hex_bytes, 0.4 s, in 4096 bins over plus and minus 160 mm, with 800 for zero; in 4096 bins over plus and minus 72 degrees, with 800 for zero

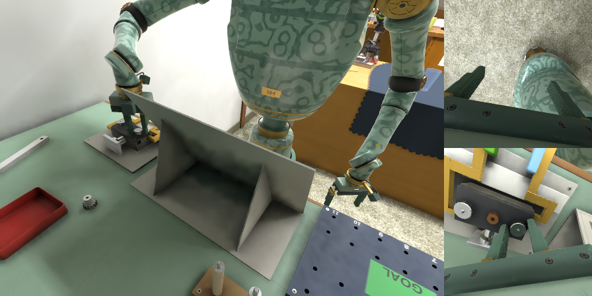R -244 411 607, 0 100 -1, 100 0 0, 33. L 492 690 571, 0 100 0, -100 0 -6, 110. Base. Camera 1277, 3 61 79, 100 -4 0

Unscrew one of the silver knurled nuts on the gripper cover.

7FF7FC7FD7FE805D55B27800800800800800800000800800800
